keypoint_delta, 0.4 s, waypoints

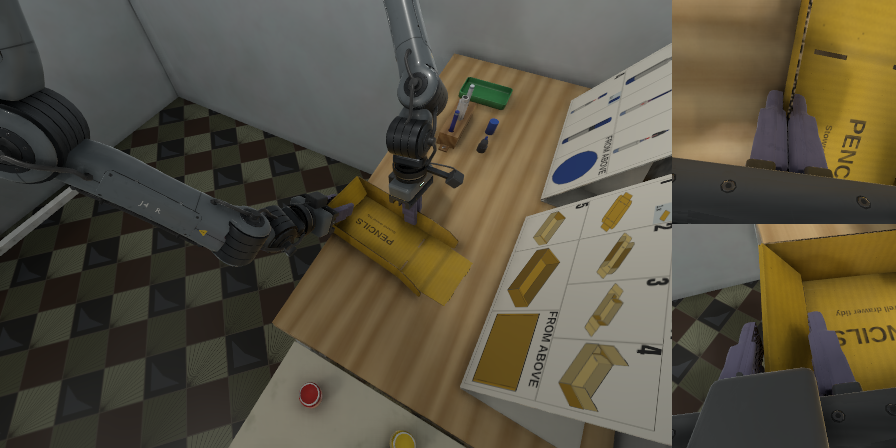R -13 609 441, 58 52 63, 77 -10 -63, 40. L 152 617 411, 16 97 -18, -64 -4 -77, 5. Base. Camera 1445, -3 84 54, 100 4 0

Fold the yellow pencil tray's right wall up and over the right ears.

R506510504512475508505477513 L500500500503500504496500496 B500500500
